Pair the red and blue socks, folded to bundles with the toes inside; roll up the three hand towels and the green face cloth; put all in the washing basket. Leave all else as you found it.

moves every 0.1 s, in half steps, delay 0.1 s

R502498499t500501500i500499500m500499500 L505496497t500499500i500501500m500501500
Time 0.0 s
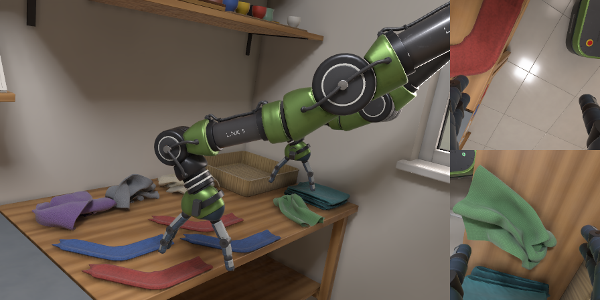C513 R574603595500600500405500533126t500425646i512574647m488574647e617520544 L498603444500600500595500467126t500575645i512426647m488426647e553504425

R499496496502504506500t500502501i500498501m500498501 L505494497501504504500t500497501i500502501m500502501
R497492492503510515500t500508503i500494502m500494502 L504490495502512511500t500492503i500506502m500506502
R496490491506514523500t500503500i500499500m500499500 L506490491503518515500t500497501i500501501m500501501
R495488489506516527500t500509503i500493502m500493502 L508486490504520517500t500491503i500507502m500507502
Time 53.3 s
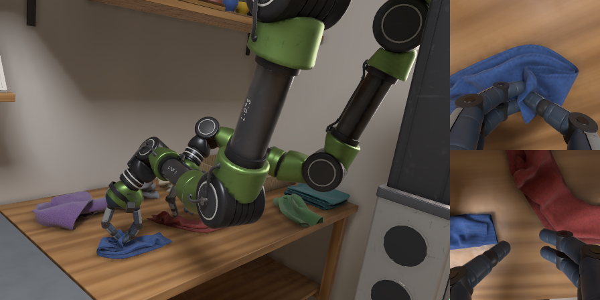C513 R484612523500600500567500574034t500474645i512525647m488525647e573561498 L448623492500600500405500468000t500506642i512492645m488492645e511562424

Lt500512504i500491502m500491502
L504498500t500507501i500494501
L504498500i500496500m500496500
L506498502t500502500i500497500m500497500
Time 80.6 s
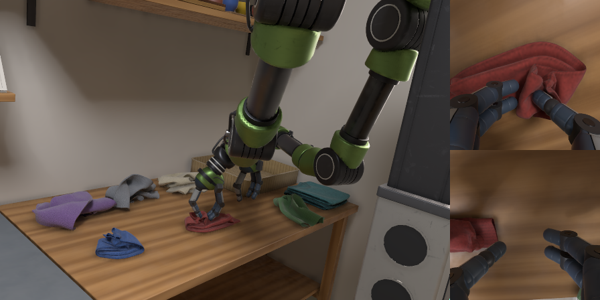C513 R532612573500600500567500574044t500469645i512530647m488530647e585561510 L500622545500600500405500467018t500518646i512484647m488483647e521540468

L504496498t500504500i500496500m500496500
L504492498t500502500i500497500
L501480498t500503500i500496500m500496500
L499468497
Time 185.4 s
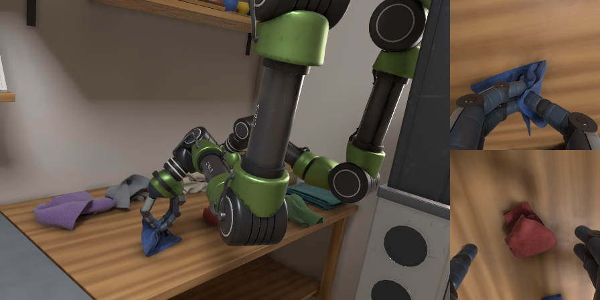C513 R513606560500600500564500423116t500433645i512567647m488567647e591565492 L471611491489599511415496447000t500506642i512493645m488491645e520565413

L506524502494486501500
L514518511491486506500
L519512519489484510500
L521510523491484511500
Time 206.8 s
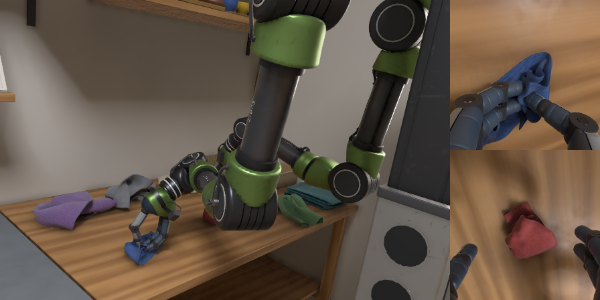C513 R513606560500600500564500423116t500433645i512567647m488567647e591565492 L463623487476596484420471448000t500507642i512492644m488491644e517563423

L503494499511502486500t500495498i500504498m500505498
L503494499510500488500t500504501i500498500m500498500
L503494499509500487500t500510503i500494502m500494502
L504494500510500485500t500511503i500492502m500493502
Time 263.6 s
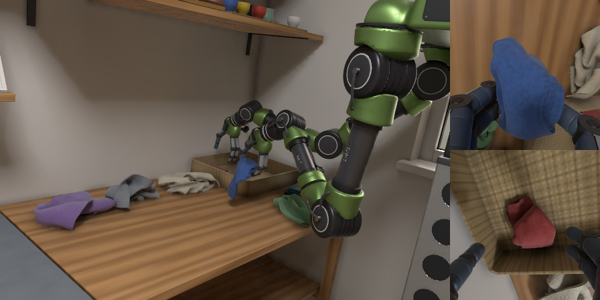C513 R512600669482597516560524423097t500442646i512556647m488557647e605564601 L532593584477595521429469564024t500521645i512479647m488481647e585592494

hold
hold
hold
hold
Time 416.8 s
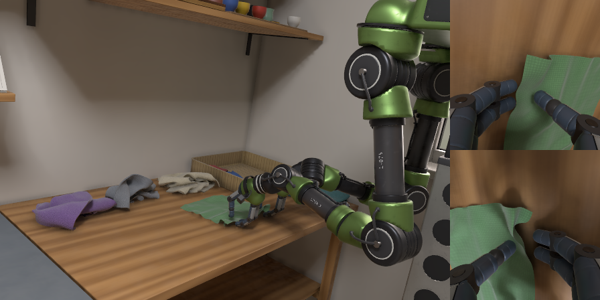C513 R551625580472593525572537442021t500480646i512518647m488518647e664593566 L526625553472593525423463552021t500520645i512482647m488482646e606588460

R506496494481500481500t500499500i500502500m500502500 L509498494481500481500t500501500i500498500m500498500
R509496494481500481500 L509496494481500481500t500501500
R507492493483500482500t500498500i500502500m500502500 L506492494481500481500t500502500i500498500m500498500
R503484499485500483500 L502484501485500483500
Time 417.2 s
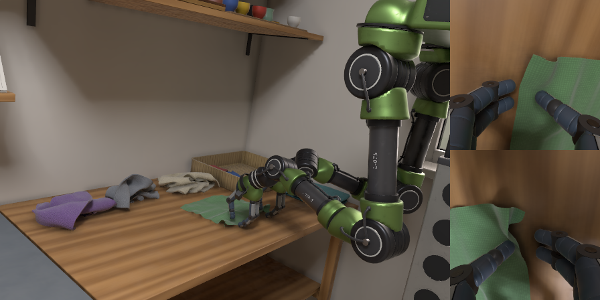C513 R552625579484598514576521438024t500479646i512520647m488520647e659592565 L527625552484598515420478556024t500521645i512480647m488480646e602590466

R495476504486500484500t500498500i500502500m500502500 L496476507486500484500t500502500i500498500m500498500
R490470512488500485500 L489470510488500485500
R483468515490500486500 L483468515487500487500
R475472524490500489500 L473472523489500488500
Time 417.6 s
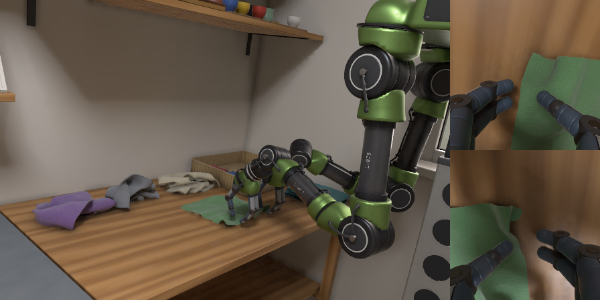C513 R552622579494600505577508437028t500477646i512522647m488522647e652592566 L527622552494600506418491557028t500523645i512478647m488478647e596592474

R469480530492500490500 L469478530492500490500
R475488524494500494500 L475486524494500494500
hold
R498496503
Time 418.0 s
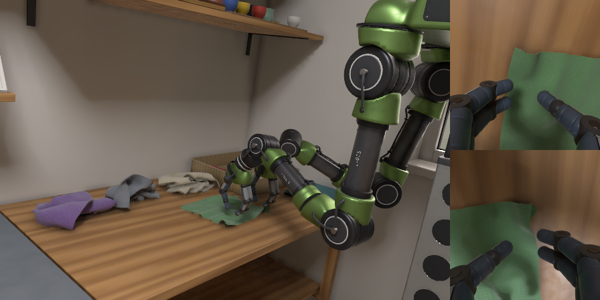C513 R547618584500600500578500437029t500477646i512523647m488522647e642590567 L522618556500600501418500557029t500523645i512478647m488478647e588593484

hold
hold
hold
R494508501t500498500i500501500m500501500 L497510501t500502500i500498500m500498500
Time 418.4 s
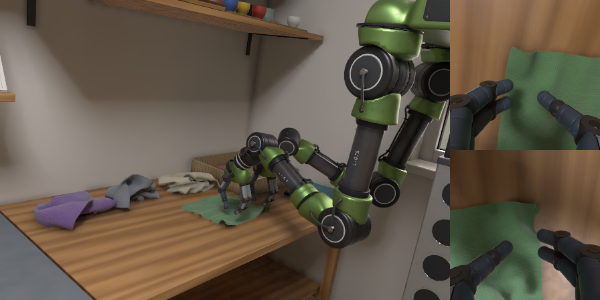C513 R546618584500600500578500437029t500477646i512523647m488522647e641590567 L522618557500600500418500557029t500523645i512478647m488478647e588593485

R491518504498500499500t500497500i500503500m500503500 L496518500498500499500t500503500i500497500m500497500
R488522504 L497524498
R488524504498500499500 L497524498498500499500
R491522504 L498524499
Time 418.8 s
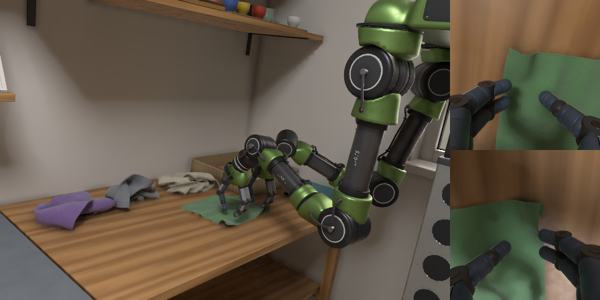C513 R545620585501600499578499437033t500474646i512525647m488524647e641590567 L521620557501600499418501557033t500526645i512475647m488475647e588593485

R494522501 L498522499
R499520502500500500500 L501520498
R502518501 L501518498
hold
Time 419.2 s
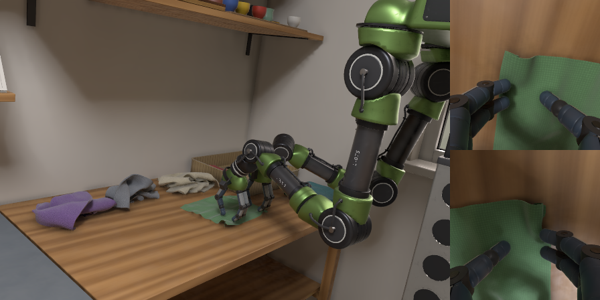C513 R543624585501600499577498437034t500474646i512525647m488525647e640590568 L520624557501600499418501557034t500526645i512475647m488475647e588593484

R503504499
L502500501
R501500498
hold
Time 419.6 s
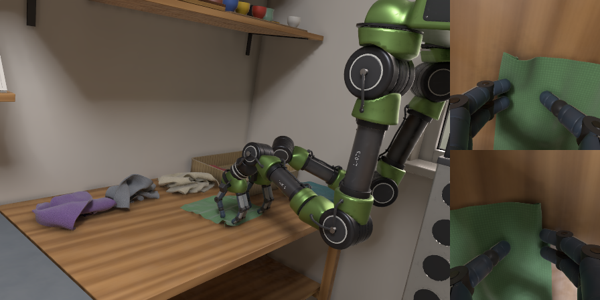C513 R544626585501600499577498437034t500474646i512525647m488525647e640590568 L520626556501600499418501557034t500526645i512475647m488475647e588593484

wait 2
R503500499 L501500498
R503504499 L501502498
R503506499t500503499i500497499m500498499 L501506498t500498500i500502500m500502500
R503508499t500507498i500495499m500495499 L503506499t500493498i500505499m500505499
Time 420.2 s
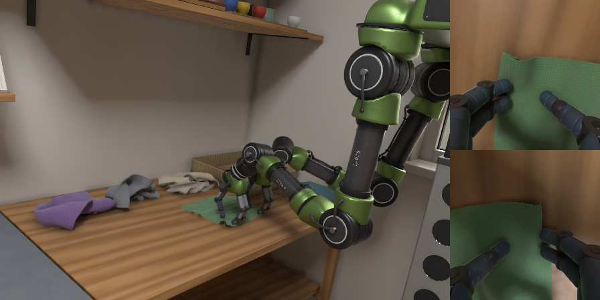C513 R543626585501600499578498437034t500474646i512525647m488525647e640590568 L520626557501600499418501557034t500526645i512475647m488475647e588593484

R503508499t500503500i500498500m500498500 L503506499t500489497i500508498m500508498
Rt500504499i500497499m500497499 L503508499t500490497i500508498m500508498
Rt500505499i500495499m500495499 Lt500495499m500505499
Rt500504499i500497499m500497499 Lt500500501i500502500
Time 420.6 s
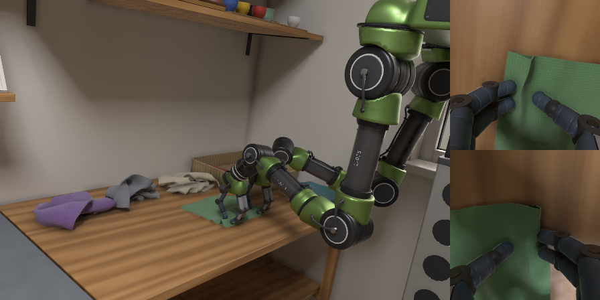C513 R544627585501600499578499437027t500478645i512522646m488522646e641590568 L520627557501600499418501557019t500517643i512481645m488481645e589593484

Rt500501500i500499500m500499500 Li500500501m500500501
Rt500499501m500500501 Lt500503501m500499501
R503506499t500501500i500498500m500498500 Lt500503501i500499501
Rt500502500 Lt500504501i500498501m500498501
Rt500506498i500495499m500495499 Lt500502501
Rt500507498i500495499m500495499 Lt500498500i500501500m500501500
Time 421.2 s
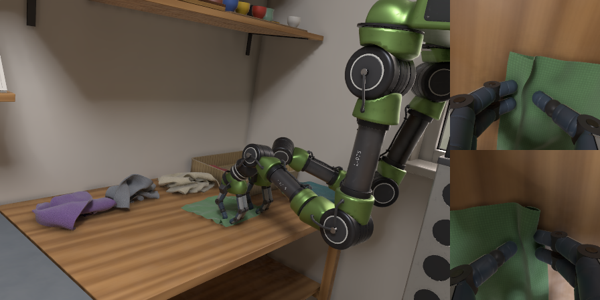C513 R544627585501600499578499437019t500482644i512518645m488519645e641590568 L520627557501600499418501557017t500517644i512483645m488483645e589593484

R501504498i500495499m500495499 Lt500494499i500504500m500504500
Ri500496500m500496500 Lt500493498i500505499m500505499
R500504500t500503500i500496500m500496500 Lt500494498i500505499m500505499
Lt500495498i500505499m500504499
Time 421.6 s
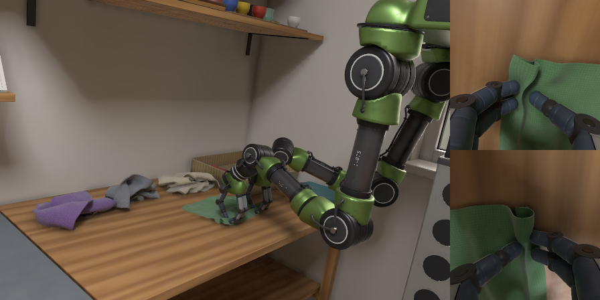C513 R544627585501600499578498437008t500489642i512513644m488513644e640590568 L520627557501600499418501557009t500512643i512486644m488486644e589593484

Rt500503500i500497500m500497500 Lt500496499m500504500
Rt500503500i500496500m500497500 L501504498
L501506498t500498500i500502500m500503500
Rt500503500m500497500 Lt500498500i500502500
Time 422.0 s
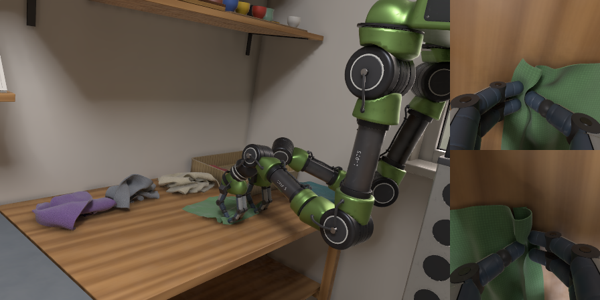C513 R544627585501600499578498437002t500492642i512511644m488511644e640590568 L520627557501600499418501557002t500509642i512490644m488489644e589593484

Rt500501500
Rt500499501i500499501m500500501
Rt500502500i500497500m500497500 Lt500498500i500502500m500503500
Lt500497500
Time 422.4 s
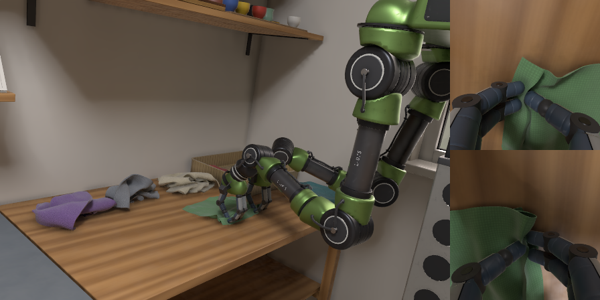C513 R544627585501600499578498437000t500493642i512510645m488510644e640590568 L520627557501600499418501557001t500508642i512491644m488490644e589593484

Rt500504499i500496499m500496499
Ri500495499m500496499 Lt500497499i500502500m500503500
R502504501t500504499m500496499 Lt500497499
L503504499m500504500
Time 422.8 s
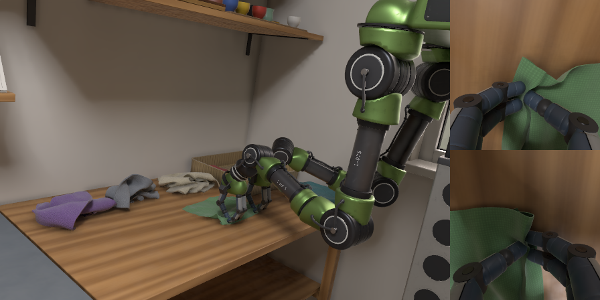C513 R544627585501600499578498437000t500494643i512508645m488508644e640590568 L520627557501600499418501557000t500507642i512492644m488491644e589593484

Rt500504498m500496499 Lt500496499i500502500
Rt500504498i500496499
L501506498i500503499m500504499
Rm500496499 Lt500495498
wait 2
R504492498506500506500 L504494498506500506500
R508482495511500512500 L505482496511500512500
R509470494517500518500 L508472495515500517500
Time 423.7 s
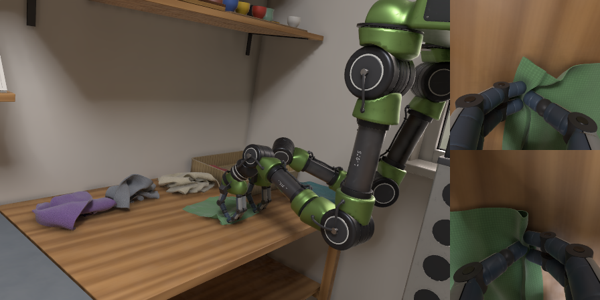C513 R544627585500600500577501437000t500494642i512507645m488507645e641590567 L520627557499600501418499557000t500506643i512493644m488492644e589593483

R513466491518500521500t500505499 L509466494517500518500m500504499
R512470493519500522500 L509470494519500522500i500503499
R510476492521500523500i500496499m500496499 L509476494521500523500
R509480494523500524500t500505498m500495498 L509480494523500524500
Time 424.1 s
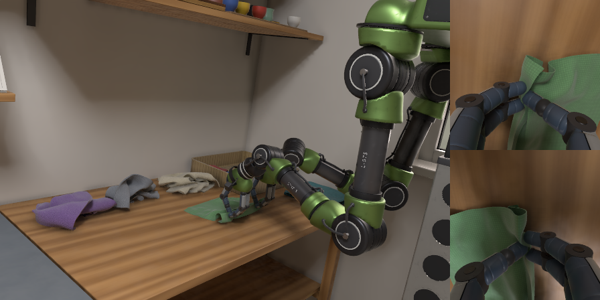C513 R545622584489599510577515437000t500495643i512507645m488507645e648591566 L521622556490599510419486557000t500506642i512493644m488493644e594592477

R509482494523500527500i500495498 L508482495524500525500
R510484492523500527500 L508484495523500527500
R510488492523500527500 L508486495523500527500
R510492492524500525500 L507490493523500527500
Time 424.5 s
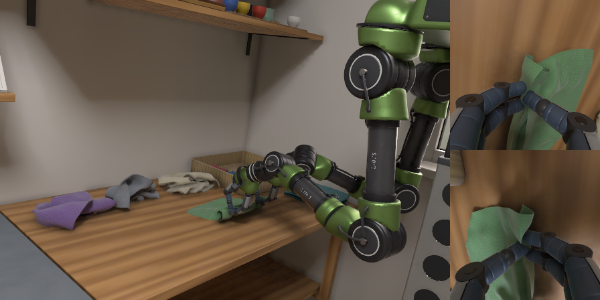C513 R546618584473593525572537441000t500495643i512507645m488507645e656592565 L522619555473593524423464553000t500506642i512493644m488493644e602590467

R509496494524500525500 L507494493523500527500
R509498494523500527500 L506498494523500527500
R509500494523500527500 L508500495523500527500
R508500491523500527500 L506500494523500527500
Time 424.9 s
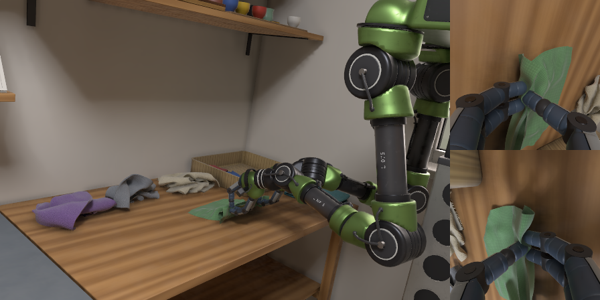C513 R547617583461585536566553447000t500495643i512507645m488507645e664593566 L522617555461585535429448547000t500506642i512493644m488493644e608587458

R507500493523500524500 L508500495523502524500
R506500494515498517500 L508500498515502517500
hold
hold
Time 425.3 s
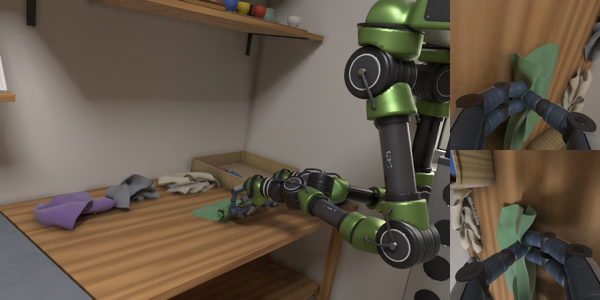C513 R547617582449573546557569455000t500495643i512507645m488507645e670592567 L523617554449573546438432540000t500506642i512493644m488493644e611584451

L500500500502500501500
hold
hold
hold
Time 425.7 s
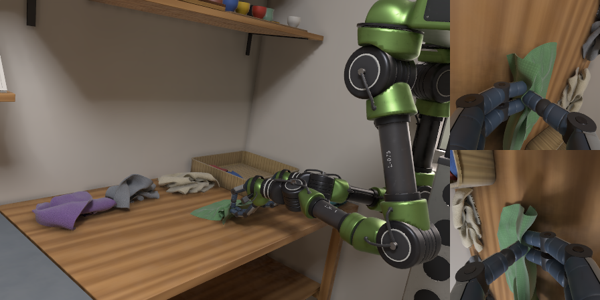C513 R547617582448572546557569456000t500495643i512507645m488507645e670592568 L523617554449572547439431539000t500506642i512493644m488493644e611584451

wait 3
R500496500 L500496500
R497486505 L495486504
R492474509 L490472508
R488466511502502501500 L488464511
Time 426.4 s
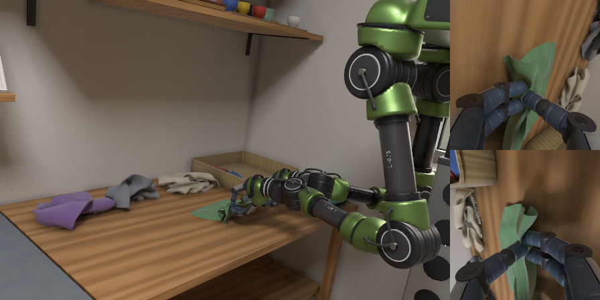C513 R547616582449572546557569456000t500495643i512507645m488507645e670592567 L522616555449572547439431539000t500506642i512493644m488493644e611584451

R488464511 L488462511
R493474507 L493474507499500502500
R498486503
hold
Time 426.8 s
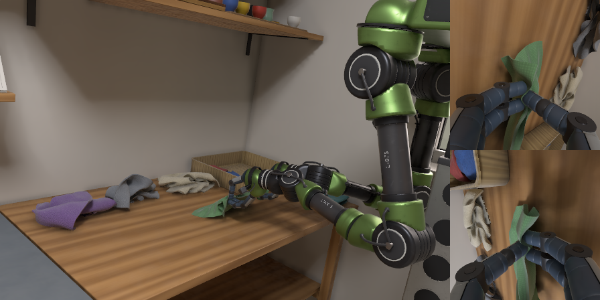C513 R545611584449572547556570456000t500495643i512507645m488507645e668592567 L520611556449572546439431539000t500506642i512493644m488493644e610585454

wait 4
R501500498
R501510498 L501508498
R504520498 L504520498
R505528496500498500500 L505528496
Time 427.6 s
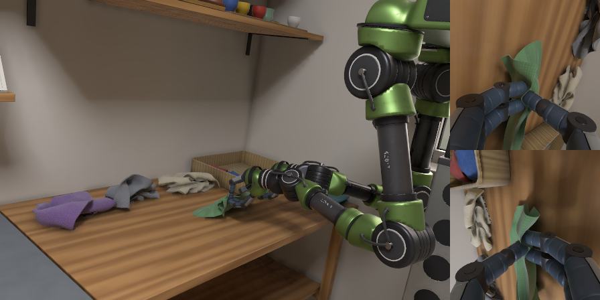C513 R545611584449572547556570456000t500495643i512507645m488507645e668592567 L520611556448572546439431539000t500506642i512493644m488493644e610585454

R509530494 L508530495503500499500
R511530490 L511530490
R516528486 L516528486
R518528483 L520526484
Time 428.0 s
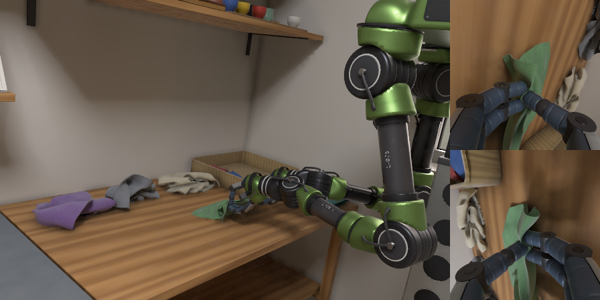C513 R546616583448572547557570456000t500495643i512507645m488507645e669592567 L521616556449572547439431539000t500506642i512493644m488493644e611585453

R522526481 L522526481
R522524481498500499500 L522524481498500499500
R524522482 L522522481
R522520481497500498500 L525520480
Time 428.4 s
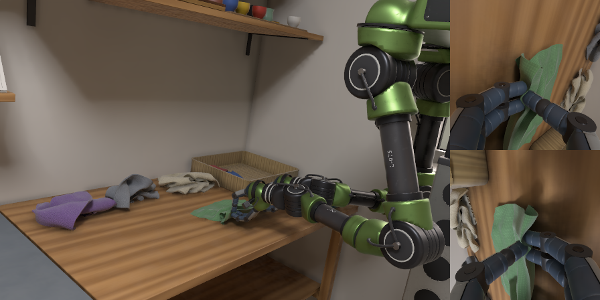C513 R549621580448572547557570456000t500495643i512507645m488507645e672592568 L524621553449572547439431539000t500506642i512493644m488493644e612583449

R523518479497500498500 L525518480497500498500
R526516478496500495500 L526516478496500495500
R527512477494500494500 L526512478494500494500
R520508484494500494500 L520508484
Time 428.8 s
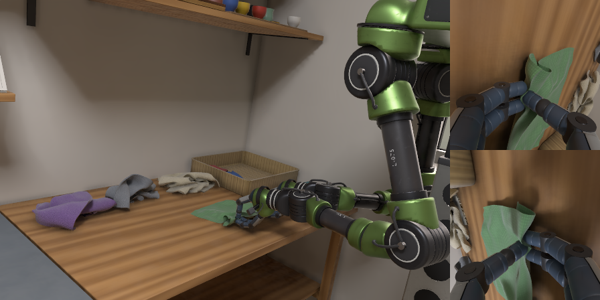C513 R553624577449573546558568455000t500495643i512507645m488507645e674592569 L528624550449573546438432539000t500506642i512493644m488493644e613581445

L511502490497500498500
R504500498
hold
L500500500
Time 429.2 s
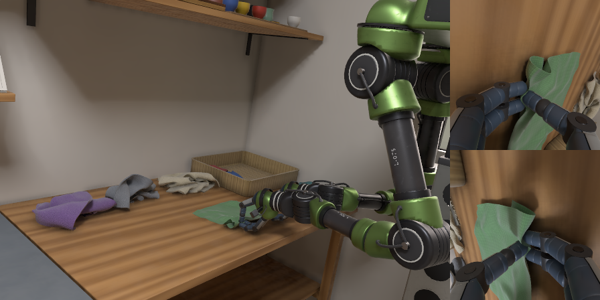C513 R556625574451576544560565453000t500495643i512507645m488507645e675592570 L531625547451575544436435541000t500506642i512493644m488493644e614579443

hold
hold
R500498500498500496500m500495498 L500498500496498495500t500497499m500502499
R500496500494500491500t500499500i500500499m500499500 L500496500491498492500t500502501i500499501m500499501
R500496500490500489500t500493502i500505501m500504501 L500496500489500488500t500507503i500495502m500495502
